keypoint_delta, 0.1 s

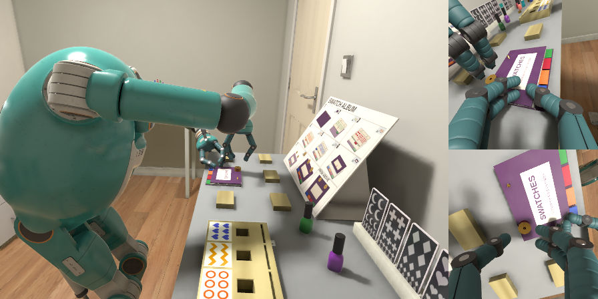R 64 320 917, 0 100 -2, -94 1 34, 35, tips 0 -27 145, 12 25 147, -12 25 146. L -17 360 941, 38 43 -82, -90 36 -23, 7, tips 0 13 145, 12 -12 146, -12 -12 146. Base. Camera 388, 1 31 95, 100 -3 0

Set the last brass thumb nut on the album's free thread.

R504463483505500502495500500t500500500i500500500m500500500 L500507500493506500503503503t500508503i500500501m500504499 B500500500
